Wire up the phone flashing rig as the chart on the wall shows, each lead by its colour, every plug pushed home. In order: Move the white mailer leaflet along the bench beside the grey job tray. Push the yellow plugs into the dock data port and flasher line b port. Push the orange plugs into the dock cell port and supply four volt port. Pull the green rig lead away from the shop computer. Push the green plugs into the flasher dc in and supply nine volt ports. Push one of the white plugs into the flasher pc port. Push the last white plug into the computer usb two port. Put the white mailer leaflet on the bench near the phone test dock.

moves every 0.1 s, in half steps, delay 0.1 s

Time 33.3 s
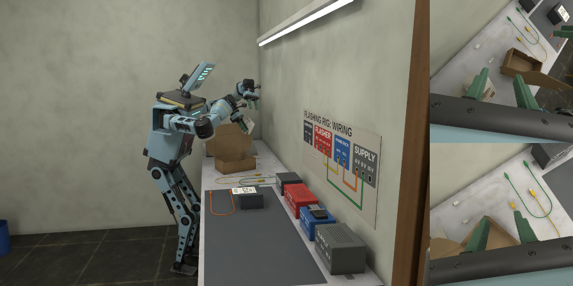C512 R542587720549586485471499404044e478569667 L562562802511581442417476450045e521557890

hold
hold
hold
B500498501
B499495503
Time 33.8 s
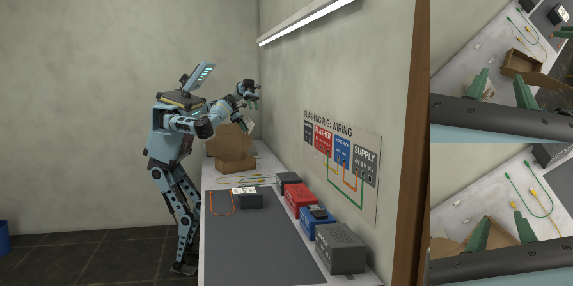C512 R542587720549586485471500404044e478569667 L561562802511581442417476450045e521557890

B498493504
B498491505
B498489506
B497487507
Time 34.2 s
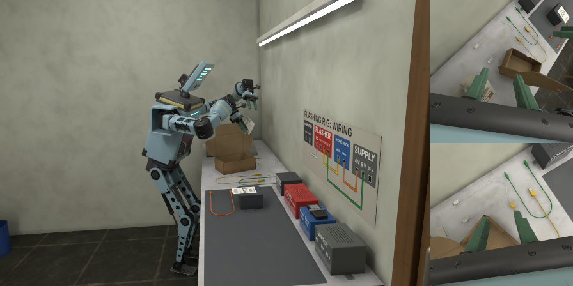C512 R541587719549586486472500404044e478570665 L560562800512581442417476449045e519557889

B497485508
B497483509
B496481510
B496479511
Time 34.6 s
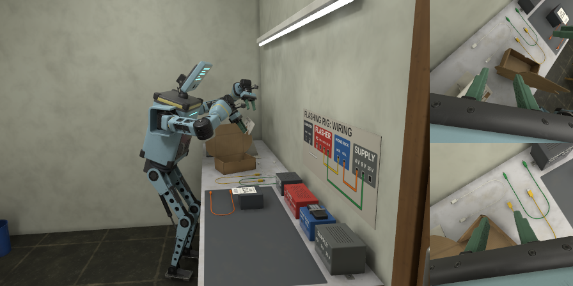C512 R539587715550586487475500403044e478570659 L556562797514581443419476447045e512557884

B496477512
B495476513
B495474514
B495473515
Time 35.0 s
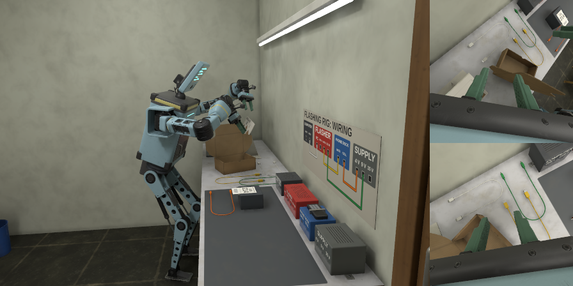C512 R538587711550586489478500402044e478570654 L552562793516581443421476444045e506557880

B494471516
B494469517
B494468518
B494467518
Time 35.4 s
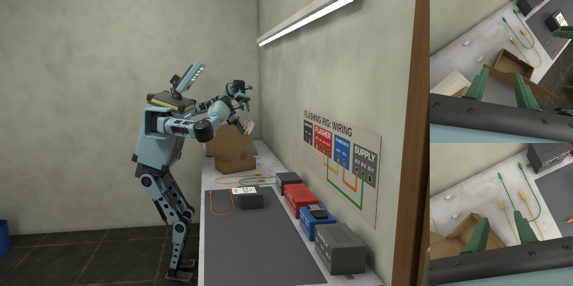C512 R535587704551586492484500401044e479570643 L545562787519581444424476440045e493557870

B493466519
B493464519
B493463520
B493462520
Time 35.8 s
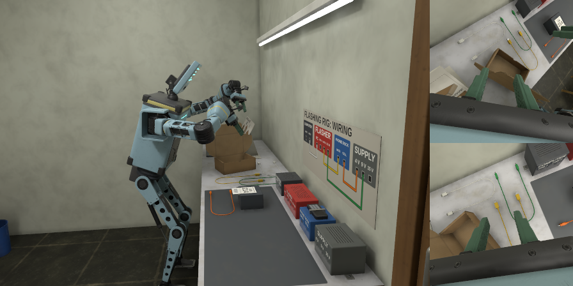C512 R534587698551586494489500401044e481570635 L539562781522581445427476436045e484557862

B493462521
B492461521
B492460522
B492460522
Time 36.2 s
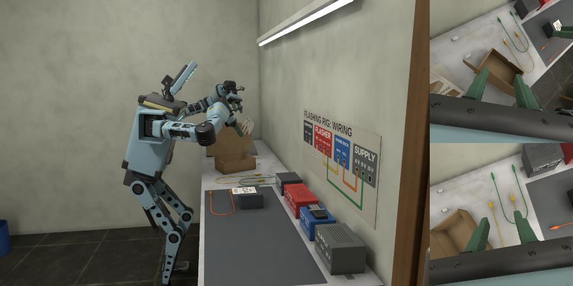C512 R532587690551586497495500400044e483569624 L532563773525581447431476431045e472557851

B493459522
B493459522
B492459523
B492459523
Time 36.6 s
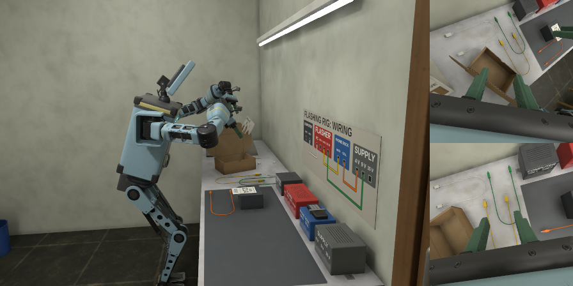C512 R531587680551586501503500400044e487570609 L524562763529581449437476426045e458557835

B492459523
B492459522
B492459522
B493459522
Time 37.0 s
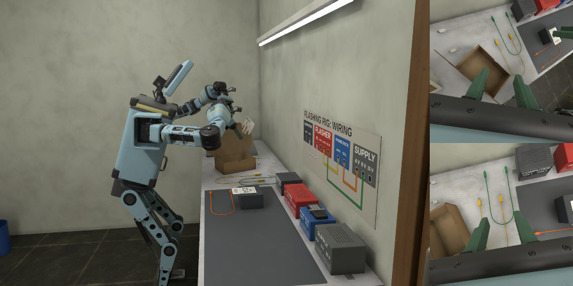C512 R530587671551586505509500400044e491570597 L518562754532581451442476422045e447557820

B493460522
B492461521
B492461521
B493462521
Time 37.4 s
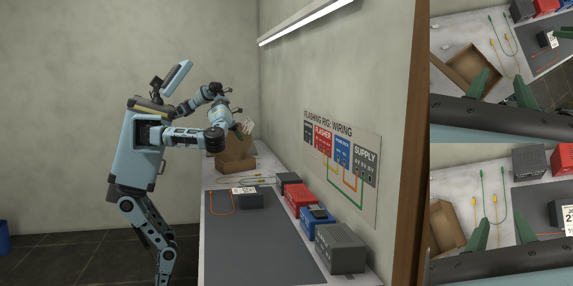C512 R530587662551586508516500401044e496570586 L512562744535581453447476419045e437557806

B493463520
B493464519
B493465519
B494466519
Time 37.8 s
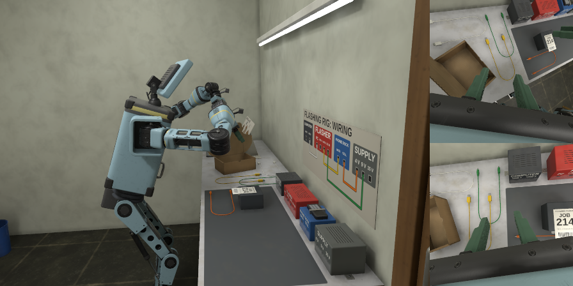C512 R531587654550586511522500402044e501570577 L508562735538581455452476416045e429557793

B494467518
B494469517
B494470516
B494472515
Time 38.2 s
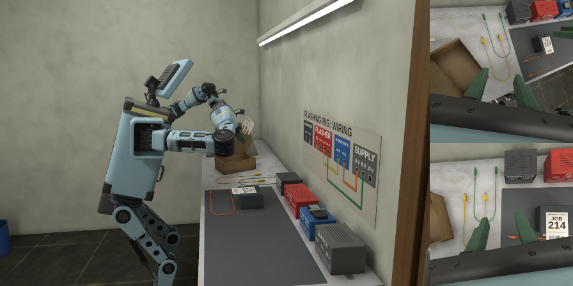C512 R531587648550586514526500403044e505570570 L505562728540581457456476414045e425557783

B495473515
B495475514
B495477513
B496478511
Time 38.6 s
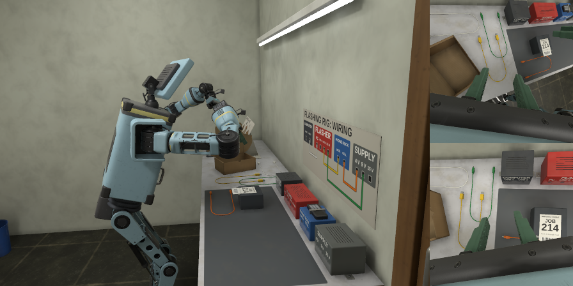C512 R532587642549586516531500405044e510570562 L502562720542581459460476412045e418557770

B496480511
B496482510
B497484509
B498486507
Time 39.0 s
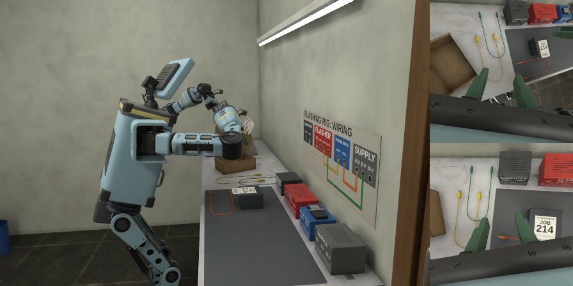C512 R533587638548586517534500406044e514570558 L501562716543581460463476410045e416557763

B498488506
B498490505
B498492505
B498495503
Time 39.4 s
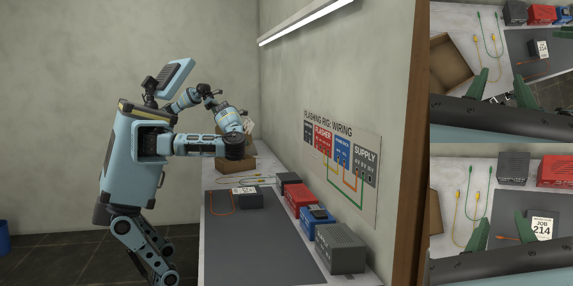C512 R534587636548586518535500406044e516570555 L500562713544581461464476410045e414557759

B499497502
hold
hold
hold
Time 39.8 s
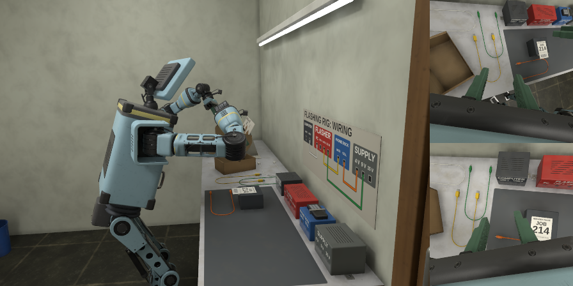C512 R534587636548586518535500407044e516570555 L500562712544581461465476410045e414557758

hold
hold
R503520515500504500500e501490507 L518532496503496499500
R508542532500508500500e502494522 L538564493507490499500
R511558542500512500500e501512535 L550588491509486500500
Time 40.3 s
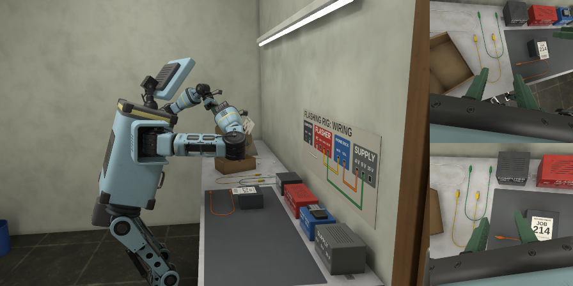C512 R534589637548586518534500406044e516569555 L501565712545581462466477409045e414558758

R511564547500512500500 L555596491510484499500
R513566548500514500500 L555596491508484498500
R512568550500514500500 L557598492508484498500
R513568551501512498500 L557598495510486499500
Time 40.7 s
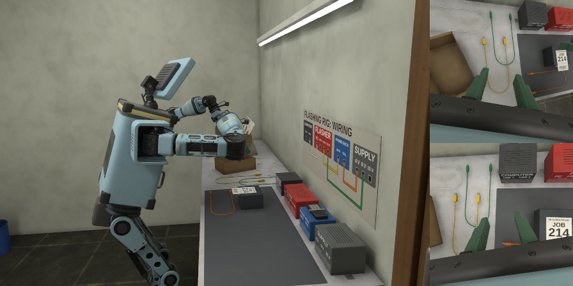C512 R537602646550586513525500403044e516573564 L513584710549583473476483404045e420564756

R516568550501510498500 L557600497510486499500
R519568549501510498500 L557598499509486500500
R519566549500510500500 L556598501507484499500
R520568552502508501500 L555598503507484499500
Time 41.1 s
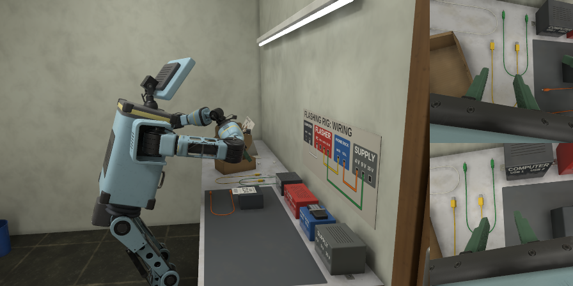C512 R541619658552585508516499401044e513581579 L527608710551585485487490401045e430575749

R520570552503508499500 L555600503509486500500e543534464
R520570552501510498500 L557598504510486499500e545534459
R520568552501510498500 L555596503508486498500e544538453
R519562549501508498500 L551590503507486499500
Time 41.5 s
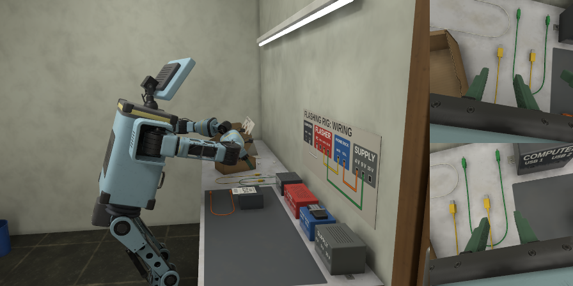C512 R545634669552585504509500400044e508587592 L539630710552585496498496400045e440583740

R516554541500506500500 L544576503507488499500
R510532524500504500500 L527546501
R504510509 L511516501
hold
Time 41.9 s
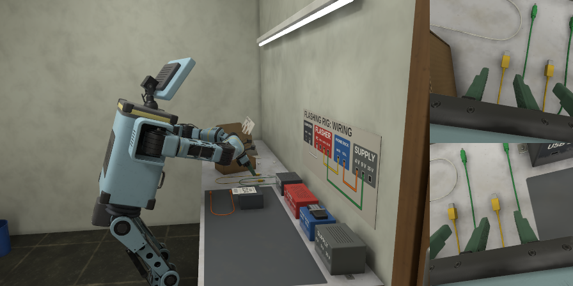C512 R548643676552585502505499400044e504589600 L547643711552585502504500400045e445587733

L500500500500498500500
hold
hold
R522524505503502499493 L523528496500500500492
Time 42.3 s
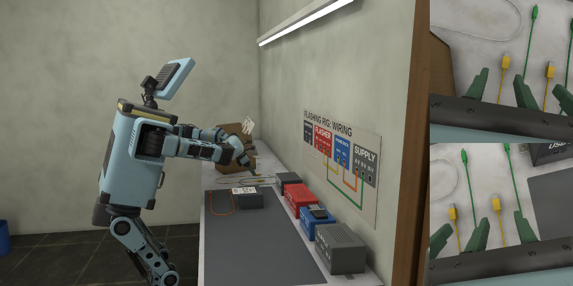C512 R548643676552585502505500400044e504590600 L547643711552585503505500400045e445587733

R543548510 L542554494500498500500
R544554508 L541560493
R531540506 L530542498
R517526502 L518526501
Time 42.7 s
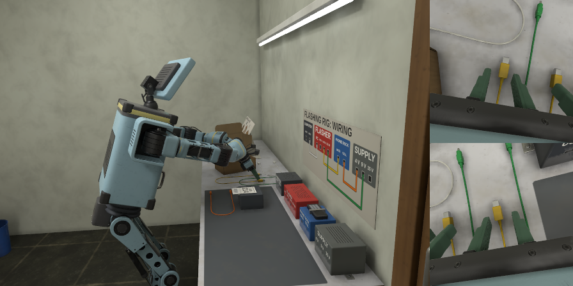C512 R556651678553585502504500400037e499592606 L554652710552585503506500400037e451591722

R508516502 L509518500
R509512500 L507514499
R508510502 L509516500
hold
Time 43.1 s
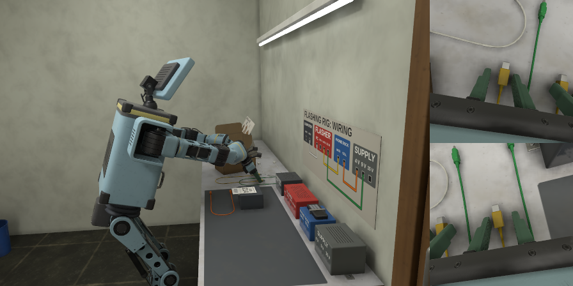C512 R557655678553585503504501400037e498593607 L555654710553585504506500400037e452592720

R504504502
hold
hold
L504506500
R504504500500500500463 L500496500499500497463
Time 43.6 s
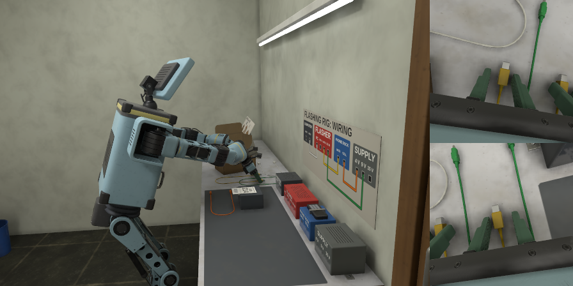C512 R557655678553585503504501400037e497593608 L555654710552585503506500400037e453592720

L500494500
R504504500500500500500
L501496503500500500500
L501498503
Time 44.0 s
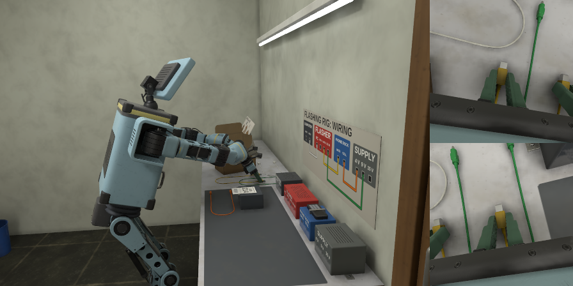C512 R558655678553585502504500400016e498593608 L555653710553585503506500400016e452592721

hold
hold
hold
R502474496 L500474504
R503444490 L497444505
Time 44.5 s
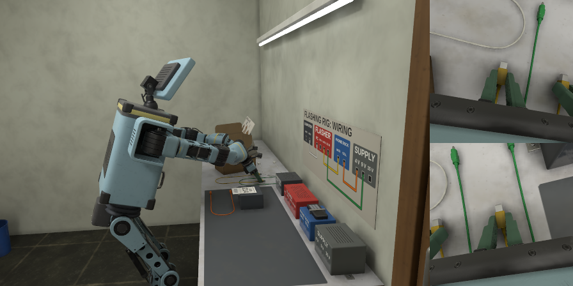C512 R558655678553585502504500400016e499592607 L555653710553585503506500400016e452591722

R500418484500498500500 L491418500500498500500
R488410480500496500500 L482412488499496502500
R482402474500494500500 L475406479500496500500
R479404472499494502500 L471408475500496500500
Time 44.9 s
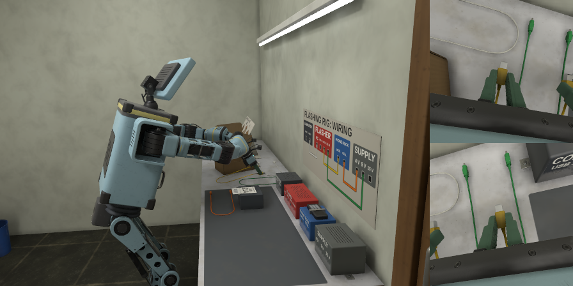C512 R557637674553585504506501400016e507585597 L553635709553585504508500400017e449583729

R474406472499494502500 L469410474499494502500
R473406474500494500500 L467410473499492502500
R474406472500494500500 L465410472e496450516
R472408471497494501500 L465410472500494500500
